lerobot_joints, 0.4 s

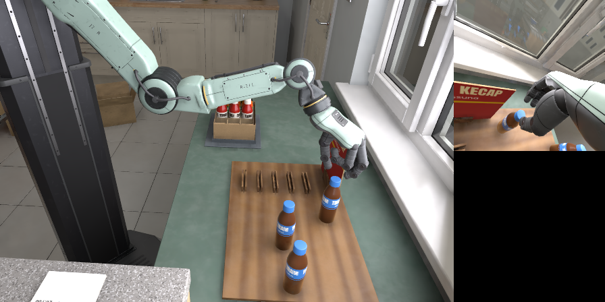R joints -39 32 75 -19 -72 29, 664 411 974, 5 0 -100, 98 17 5, 35, tips 20 29 148, 31 83 150, 8 84 150, -14 49 80. Torso joints 743. Base. Camera 944 -266 1467, -59 58 -55, 70 72 1
{"j1.pos": -39.1, "j2.pos": 32.3, "j3.pos": 74.8, "j4.pos": -19.1, "j5.pos": -72.1, "j6.pos": 29.1, "grip.pos": 31, "thumb_x.pos": 19.6, "thumb_y.pos": 28.9, "thumb_z.pos": 148.2, "index_x.pos": 30.7, "index_y.pos": 83.1, "index_z.pos": 149.9, "middle_x.pos": 7.8, "middle_y.pos": 83.5, "middle_z.pos": 149.9, "ring_x.pos": -13.6, "ring_y.pos": 48.7, "ring_z.pos": 79.7, "t1.pos": 742.5, "forward.pos": 0.0, "left.pos": 0.0, "turn_left.pos": 0.0}

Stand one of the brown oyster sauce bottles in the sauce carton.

{"j1.pos": -39.2, "j2.pos": 31.7, "j3.pos": 74.6, "j4.pos": -19.5, "j5.pos": -71.1, "j6.pos": 29.6, "grip.pos": 31, "thumb_x.pos": 19.7, "thumb_y.pos": 28.9, "thumb_z.pos": 148.2, "index_x.pos": 31.2, "index_y.pos": 83.1, "index_z.pos": 150.0, "middle_x.pos": 7.8, "middle_y.pos": 83.5, "middle_z.pos": 149.9, "ring_x.pos": -13.9, "ring_y.pos": 48.9, "ring_z.pos": 79.1, "t1.pos": 742.6, "forward.pos": 0.1, "left.pos": -0.1, "turn_left.pos": 0.0}
